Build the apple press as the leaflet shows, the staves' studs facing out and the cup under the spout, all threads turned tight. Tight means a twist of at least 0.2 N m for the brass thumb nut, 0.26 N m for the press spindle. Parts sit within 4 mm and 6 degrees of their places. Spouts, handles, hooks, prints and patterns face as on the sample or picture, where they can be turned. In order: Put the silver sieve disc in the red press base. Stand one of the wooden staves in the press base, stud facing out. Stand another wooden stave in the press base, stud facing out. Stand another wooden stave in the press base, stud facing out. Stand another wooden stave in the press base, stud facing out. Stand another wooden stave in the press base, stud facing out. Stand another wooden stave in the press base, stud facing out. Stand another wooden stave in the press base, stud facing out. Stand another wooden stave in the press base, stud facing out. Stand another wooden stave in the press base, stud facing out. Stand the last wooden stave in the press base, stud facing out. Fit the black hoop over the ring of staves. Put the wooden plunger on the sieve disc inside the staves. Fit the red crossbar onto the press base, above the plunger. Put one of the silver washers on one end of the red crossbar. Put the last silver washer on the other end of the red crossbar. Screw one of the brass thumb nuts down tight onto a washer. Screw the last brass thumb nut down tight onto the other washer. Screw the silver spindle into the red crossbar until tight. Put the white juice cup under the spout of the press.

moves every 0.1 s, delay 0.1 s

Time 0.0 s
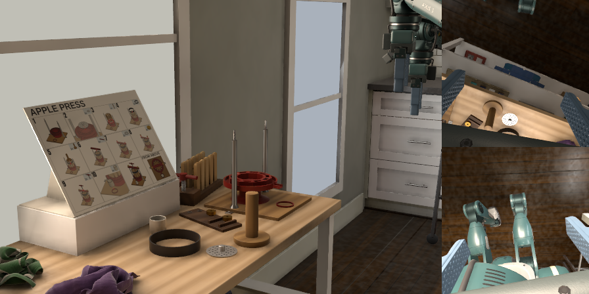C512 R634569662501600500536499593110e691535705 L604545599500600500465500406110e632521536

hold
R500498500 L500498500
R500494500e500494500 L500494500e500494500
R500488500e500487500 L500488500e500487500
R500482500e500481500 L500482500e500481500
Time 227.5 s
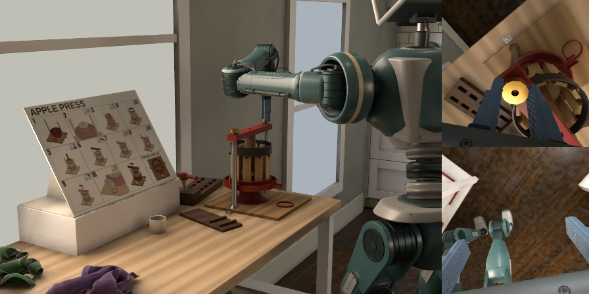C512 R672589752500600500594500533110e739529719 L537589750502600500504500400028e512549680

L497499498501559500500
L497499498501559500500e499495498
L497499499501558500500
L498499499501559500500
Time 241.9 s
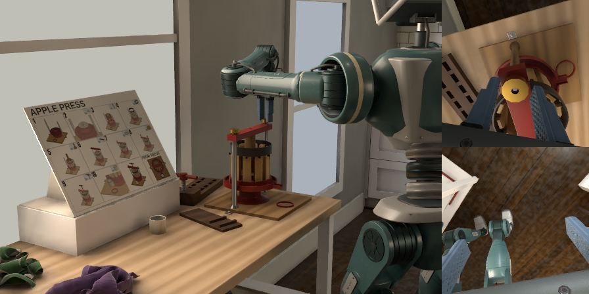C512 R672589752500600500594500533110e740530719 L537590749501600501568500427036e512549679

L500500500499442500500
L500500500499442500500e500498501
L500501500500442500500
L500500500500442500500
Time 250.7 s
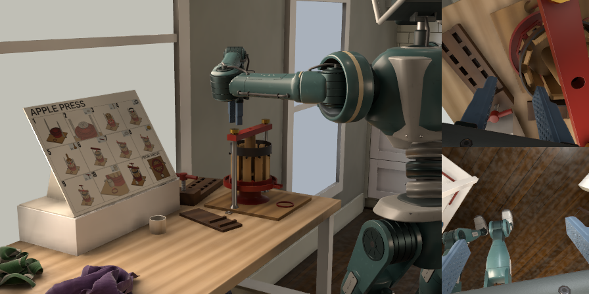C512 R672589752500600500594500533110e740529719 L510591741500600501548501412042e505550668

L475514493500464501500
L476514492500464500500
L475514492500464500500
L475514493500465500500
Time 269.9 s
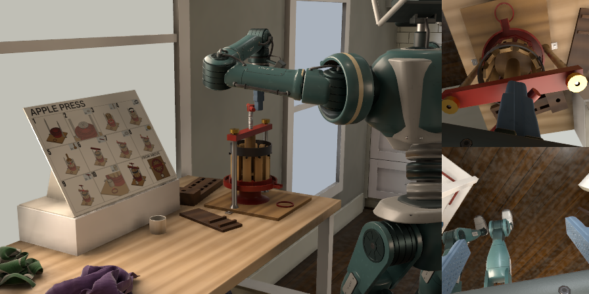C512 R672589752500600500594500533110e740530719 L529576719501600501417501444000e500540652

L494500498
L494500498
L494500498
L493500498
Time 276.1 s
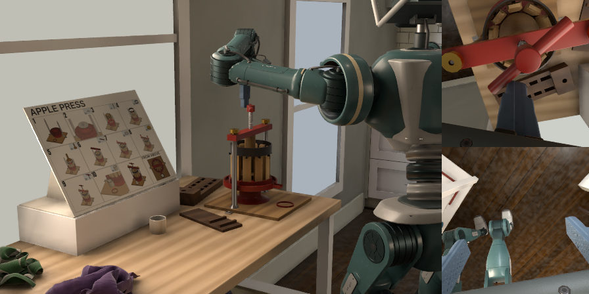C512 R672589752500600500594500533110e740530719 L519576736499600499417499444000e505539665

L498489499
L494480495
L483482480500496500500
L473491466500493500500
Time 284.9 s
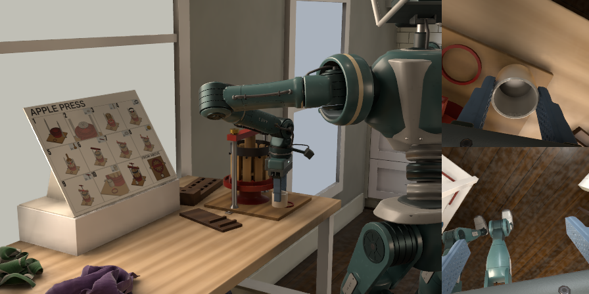C512 R672589752500600500594500533110e740530719 L545641694500600500466500406046e498558642

L500500499
hold
L504501505
L511503514
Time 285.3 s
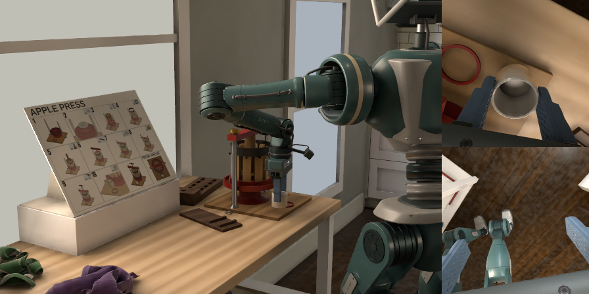C512 R672589752500600500594500533110e740530719 L545641693500600500466500406046e498558642

L517504522
L521504527
L518504528
L512504525
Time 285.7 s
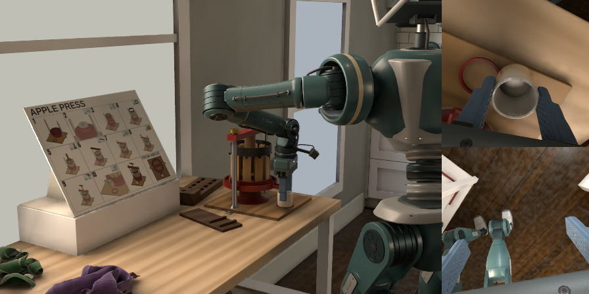C512 R672589752500600500594500533110e740530719 L552642703500600500465500406046e501561657

L502503521
L493501516
L490500510
hold
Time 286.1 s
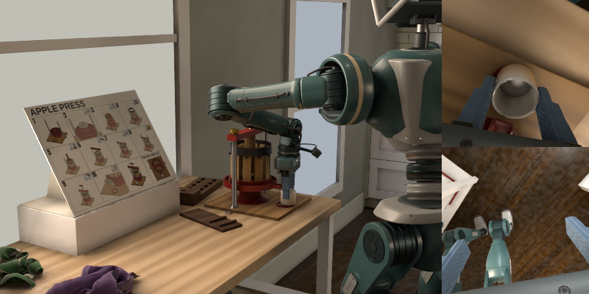C512 R672589752500600500594500533110e740530719 L552643711500600500466500406046e503562661

L498500501
hold
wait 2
L500501499
L500503500
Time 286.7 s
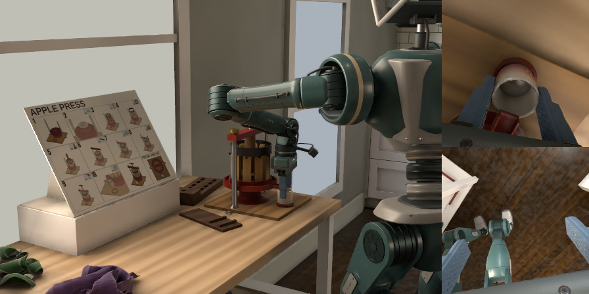C512 R672589752500600500594500533110e740530719 L551644711500600500466500406046e503562660

L500505500
L500506500
L500506499
L500506500
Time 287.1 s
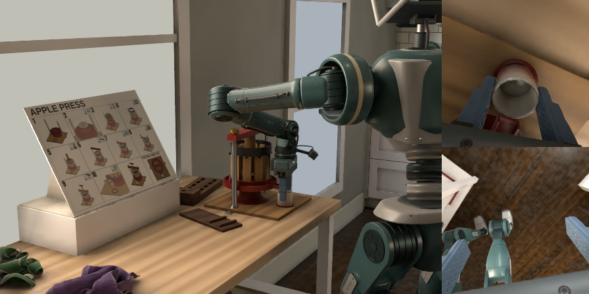C512 R672589752500600500594500533110e740530719 L551646711500600500465500406046e503563661

L500500500
hold
hold
hold
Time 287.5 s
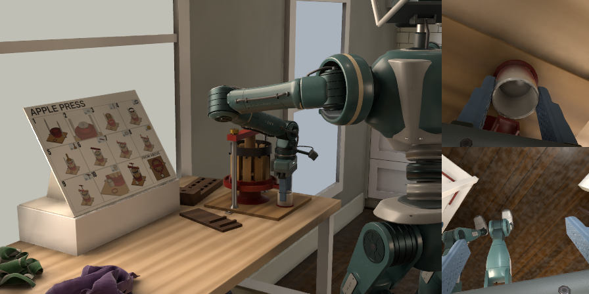C512 R672589752500600500594500533110e740530719 L551646711500600500466500406046e503563661

hold
hold
L499500500500500500518
hold
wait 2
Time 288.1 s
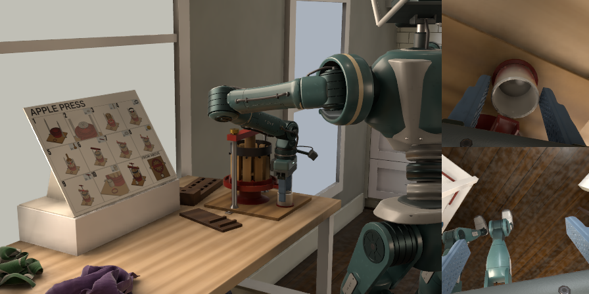C512 R672589752500600500594500533110e740530719 L550646711500600500465500406064e503563661

L501498500
L502490498
L505478496
L509467492
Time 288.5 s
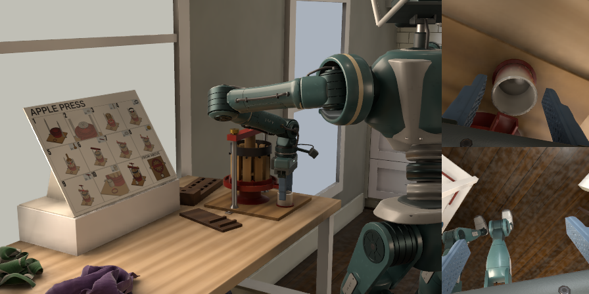C512 R672589752500600500594500533110e740530719 L551641711500600500466500406064e502561660

L513459487
L512455484
L510453484
L506453485
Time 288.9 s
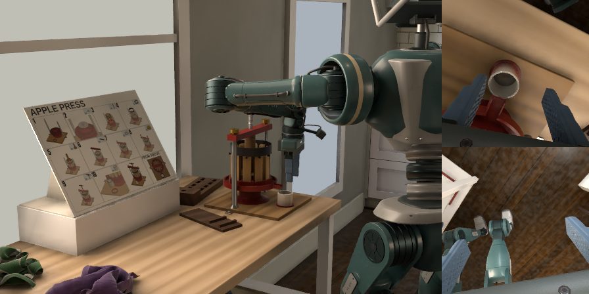C512 R672589752500600500594500533110e740530719 L556626706500600500466500406064e501556657

L504454487e496479492
L502462489
L501473493
L500486496
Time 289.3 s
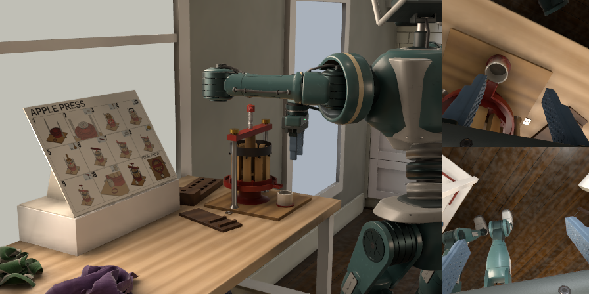C512 R672589752500600500594500533110e739530719 L558608700500600500466500406064e499549654

hold
hold
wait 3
L501500501
hold
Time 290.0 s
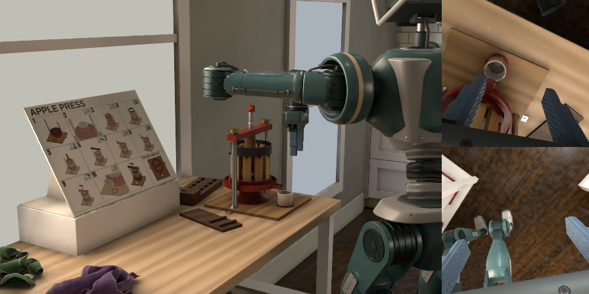C512 R672589752500600500594500533110e740530719 L558606700500600500466500406064e499547653

hold
hold
hold
hold
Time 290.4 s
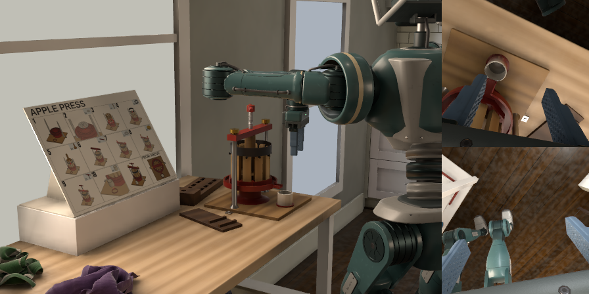C512 R672589752500600500594500533110e740530719 L558606700500600500466500406064e499547653

hold
hold
hold
hold
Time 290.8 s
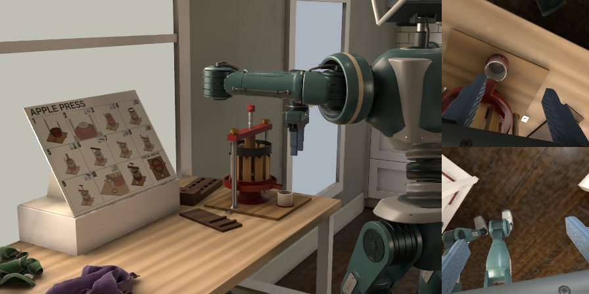C512 R672589752500600500594500533110e740530719 L558606700500600500466500406064e499547653

done
